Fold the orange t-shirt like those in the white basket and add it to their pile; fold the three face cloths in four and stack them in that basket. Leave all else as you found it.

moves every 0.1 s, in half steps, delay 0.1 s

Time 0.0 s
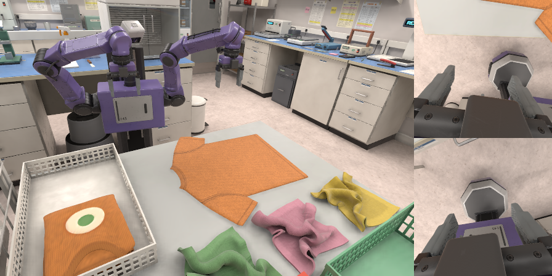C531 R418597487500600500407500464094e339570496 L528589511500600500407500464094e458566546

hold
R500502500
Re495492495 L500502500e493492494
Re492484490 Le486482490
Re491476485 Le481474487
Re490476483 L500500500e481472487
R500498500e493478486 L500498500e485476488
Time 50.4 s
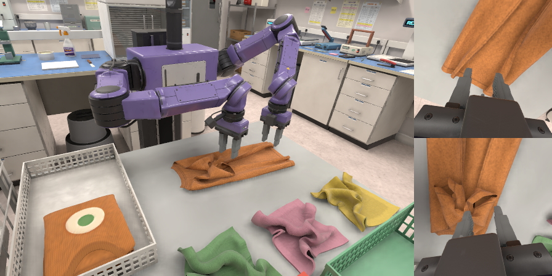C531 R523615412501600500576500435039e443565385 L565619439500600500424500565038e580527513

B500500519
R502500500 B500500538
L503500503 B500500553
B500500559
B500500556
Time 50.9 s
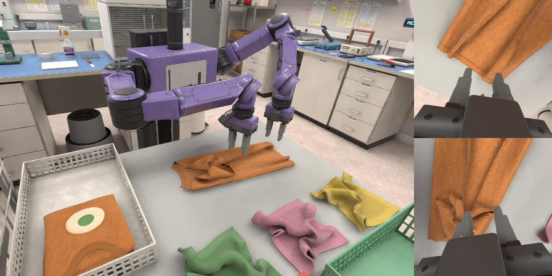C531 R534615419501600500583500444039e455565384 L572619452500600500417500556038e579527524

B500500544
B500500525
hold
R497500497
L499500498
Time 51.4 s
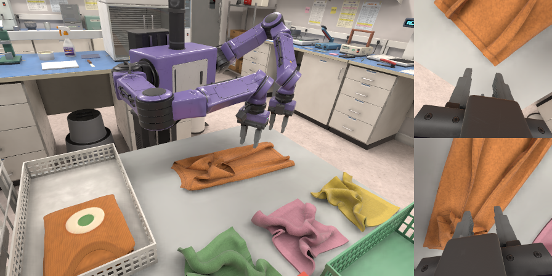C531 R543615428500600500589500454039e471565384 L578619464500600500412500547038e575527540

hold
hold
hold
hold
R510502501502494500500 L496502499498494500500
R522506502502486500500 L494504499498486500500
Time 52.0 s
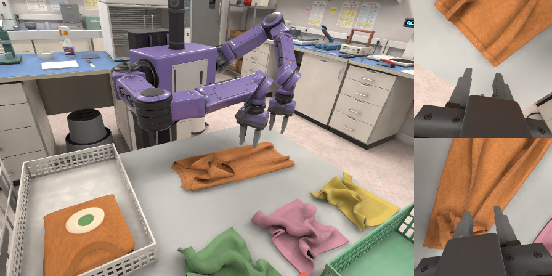C531 R542615428501600500588500453039e470565384 L578619464500600500412500547038e575527540

R538510504504474499500 L492506498496474501500
R550512505504466499500 L488508497496466501500
R559514505506462500500 L486508498494462500500
R560514507506462500500e545532532 L486508498494462500500
R560514507506462500500 L486508498494462500500
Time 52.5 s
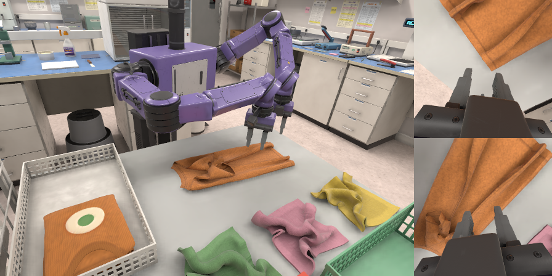C531 R550617428500600503595501469039e476568387 L576620463501600497405501531038e574525539

R560516507504460499500 L486510498494460500500
R561514505505460497500 L486508497494460500500e491488496
R561514505505460497500 L486508497494460500500
R561514505507462498500 L486510497494460500500
R561514505506462500500 L486510497494460500500
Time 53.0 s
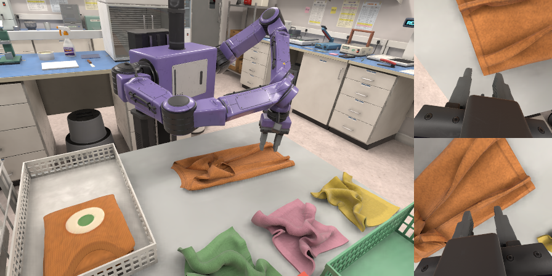C531 R563620430498600507600502497039e486574395 L573622463502600493400502503038e572523538

R561514505506460500500e547518559 L486508497494462500500
R561514505505460497500 L486508498494462500500
R561516505505460497500 L488508499494462500500
R559514505505462497500 L488508499494462500500
R548512504504468499500 L490508498494468500500
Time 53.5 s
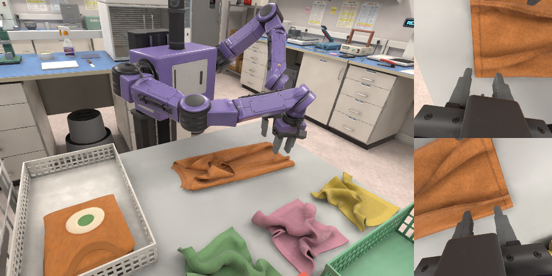C531 R576624431496599512596501528039e498577411 L570624462504599489404501472038e567518534

R536508503502476499500 L492506498496476501500
R522504502500486498500 L494504499498484501500
hold
hold
hold
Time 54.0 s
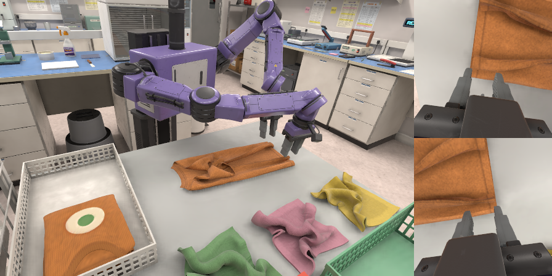C531 R582625432494599513591500541039e502575420 L569625462505599487409500458038e565516532

R500500500
hold
R500506500 L500504500
R500516502 L500514500e506506493
R500528502 L498528501e508510485
R499542504 L498542501500502498500e508514475
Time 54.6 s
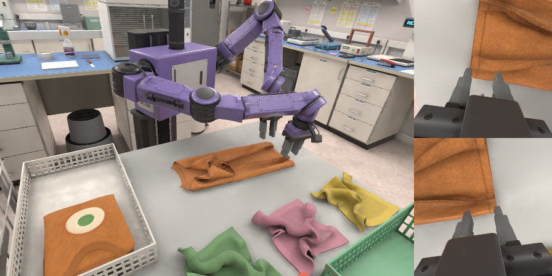C531 R582627432495599513591500541039e502575420 L569626462505599487409500458038e565516532

R499546504 L498544501e507514471
R499540504 L498540500e505512472
R500528502 L500526500e503508482
L500516500e501504490
Le501500496
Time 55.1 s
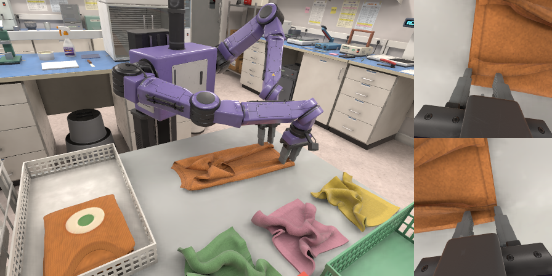C531 R582635432495599513591500541039e502579420 L568634462506599488409501459038e567519526

hold
hold
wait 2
R500502500 L500502500
R500504500 L500504500
R500508502 L500506500
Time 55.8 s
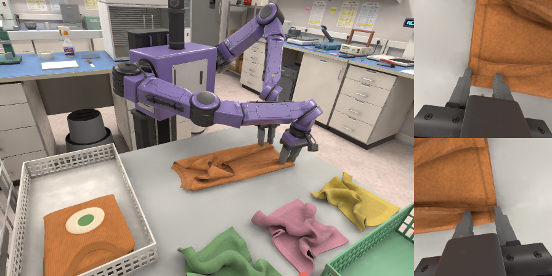C531 R582635432495599513591500541039e502579420 L568635462506599487409500459038e567519526

R500508502 L500506500
R500508502 L500506500
R498508500 L500506498
R498508500 L500506498
L500506498
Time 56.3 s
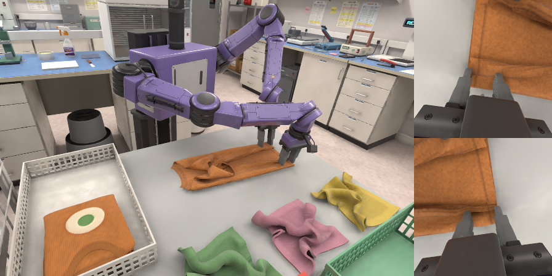C531 R582636433495599513591500541039e501580420 L568636462506599487409500459038e567520525

R500504500 L500508498
R500504500500498500503
R500506500500498500503 L500506498
R500506500500500500497 L500506500
R498504500 L499506498
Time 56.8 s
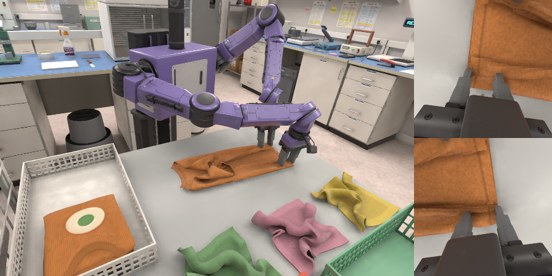C531 R582637433495599513591500542039e501580421 L568637462506599487409500459038e567520524

R495504497500500500493 L495504497500500500492
R493504496 L493504496
R491504496502500500493 L491504496500500500494
R489506495 L489504495
R489506495500500502493 L489504495500500500492
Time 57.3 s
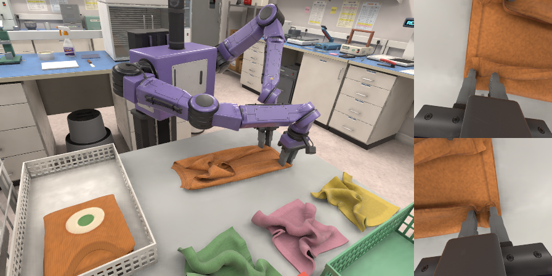C531 R581637432495599513591499542025e500581418 L567637461506599487409501459025e566519523

R489506493500500502500 L489506495
R489506493500500502493 L489506495500500502494
R489506493 L489504495
R489506495500500500494 L489504495500500502494
R491506496500500500494 L491506496502500500494
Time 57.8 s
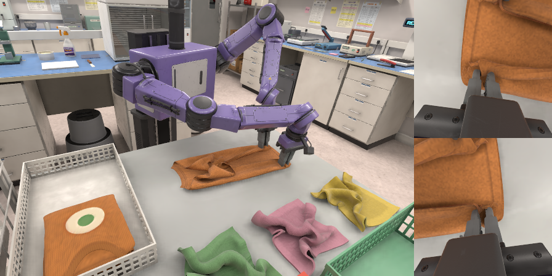C531 R579637432494599513591500542004e499582415 L565637460506599487409500459004e565519521

R493508496
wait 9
R497506495
hold
R497508497
hold
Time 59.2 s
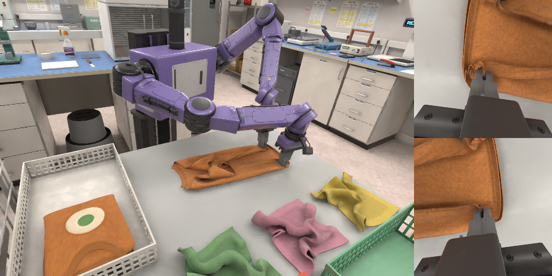C531 R579637432495599513591499542004e498582414 L565638460507599487409501459004e565519520

hold
hold
L496508499
hold
L496506499
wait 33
L498508500
hold
L496506499
hold
hold
R495492495 L496492499
R493476494502500499500 L494476499502502499500
R489454493503500497500 L491454496503500497500
R487436493504500493500 L485436494503500495500
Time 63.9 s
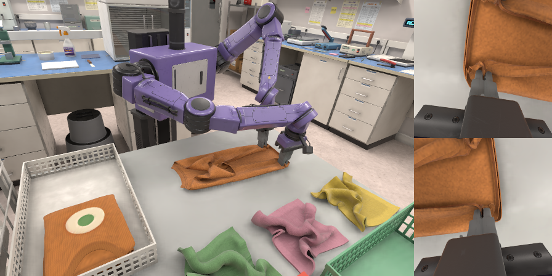C531 R578635431496599514591498542004e497581411 L564634460507599488409502459004e563517522

R479426493504500493500e474482456 L477426492504500493500
R474426489504500491500 L472426489504500491500
R467428483504500491500 L467430485504500491500e462468511
R462432480504500491500 L461434482504500491500e461472507
R454438480504500493500 L455438480504500491500
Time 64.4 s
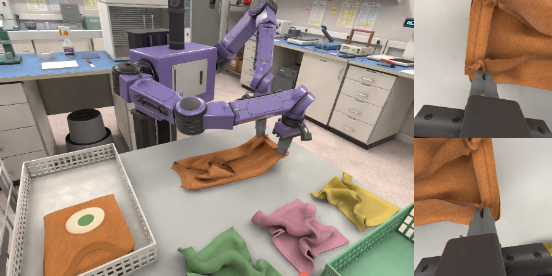C531 R573621429502599516591492541004e492578403 L560621457513599491409508459004e557511525

R450442479506500493500 L452440479504500491500
R446446478506500491500 L446446478504500491500
R442450475506500491500 L442450475504500491500
R439456474504500493500 L441456472504500491500
R437460471504500493500e437496455 L439462472504500491500
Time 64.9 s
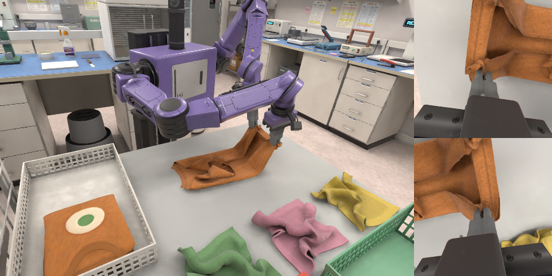C531 R563609424508598519590484541004e481574391 L549609453520598493410515459004e547505523

R435464473504500493500 L437466471504500493500
R435470471504500493500 L435470473504500493500e456492472
R444476475503500495500 L442476475503500495500e465496475
R455484480503500497500 L455484480503500495500e483500479
R474492489 L474492487e495502486
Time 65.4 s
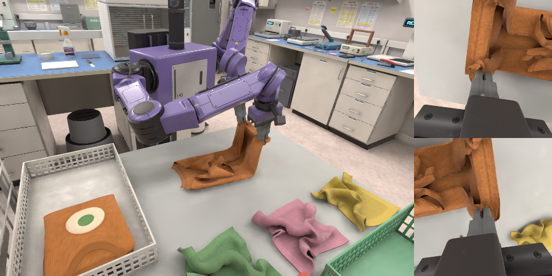C531 R550602418513597521589479540004e467574382 L536602447525597496411521460004e537503518

hold
L498500500
hold
hold
hold
hold
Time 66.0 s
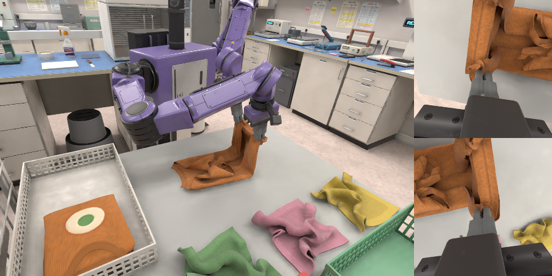C531 R548602417514597522589478540004e464574381 L534602446526597497411523460004e536503516

R489496495500500498500 L489496495
R478492490501500494500 L476492490500500498500e494502490
R459488483502500492500 L459486483501500494500e491506479
R445486480502500490500 L446486478502500492500e483506471
R438488476502500490500 L439488474502500492500e476510463
